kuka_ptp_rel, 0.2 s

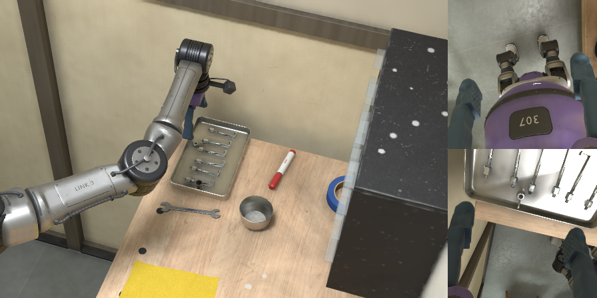R joints 78 43 -61 47 -111 99 -90, 619 -484 989, 0 0 -100, -100 -1 0, 100. L joints 112 7 -87 96 -68 93 -90, 375 -36 1141, 0 0 -100, 0 -100 0, 100. Torso joints 263. Camera -590 -860 2342, 64 16 -76, 29 -96 4

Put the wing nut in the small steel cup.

R: PTP_REL {A1 -0.25, A2 0.00, A3 -0.47, A4 0.69, A5 -0.73, A6 -0.29, A7 0.65}
R: GRIP(60.0)
